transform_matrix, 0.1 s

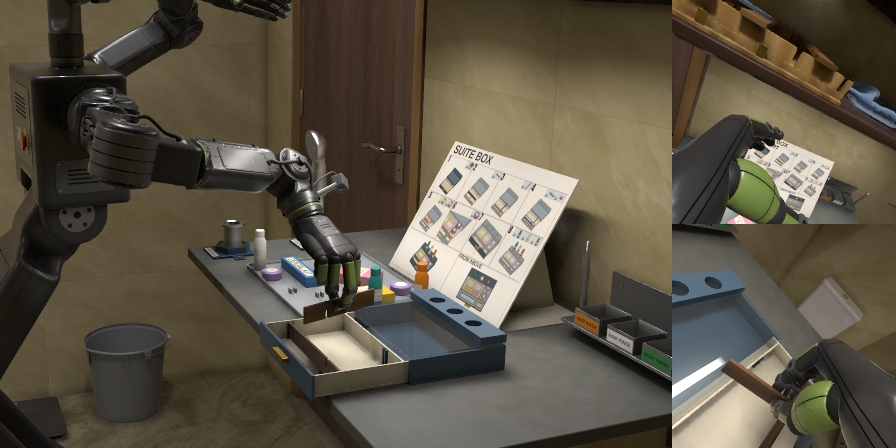R 315 -570 102, 2 -6 -100, 27 -96 6, 0, tips 15 40 124, 23 54 125, 6 53 125, -10 42 57, -22 41 52. L 369 -123 550, 29 -87 -39, -95 -31 -2, 96, tips 15 12 123, 21 -106 124, 4 -106 125, -13 -107 122, -28 -104 102. Camera -328 -1829 598, 44 86 -25, 89 -45 2
right matrix: 0.963 0.269 0.017 0.315 0.269 -0.961 -0.055 -0.570 0.001 0.058 -0.998 0.102; gripper: 0.000; thumb: 0.015 0.040 0.124; index: 0.023 0.054 0.125; middle: 0.006 0.053 0.125; ring: -0.010 0.042 0.057; little: -0.022 0.041 0.052
left matrix: 0.100 -0.951 0.292 0.369 -0.381 -0.308 -0.872 -0.123 0.919 -0.024 -0.393 0.550; gripper: 0.096; thumb: 0.015 0.012 0.123; index: 0.021 -0.106 0.124; middle: 0.004 -0.106 0.125; ring: -0.013 -0.107 0.122; little: -0.028 -0.104 0.102

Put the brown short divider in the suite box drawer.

right matrix: 0.999 0.054 0.004 0.298 0.054 -0.996 -0.069 -0.611 0.000 0.069 -0.998 0.094; thumb: 0.017 0.055 0.118; index: 0.022 0.046 0.122; middle: 0.006 0.046 0.122; ring: -0.011 0.042 0.056; little: -0.021 0.041 0.052
left matrix: 0.099 -0.951 0.293 0.369 -0.380 -0.308 -0.872 -0.123 0.920 -0.025 -0.391 0.549
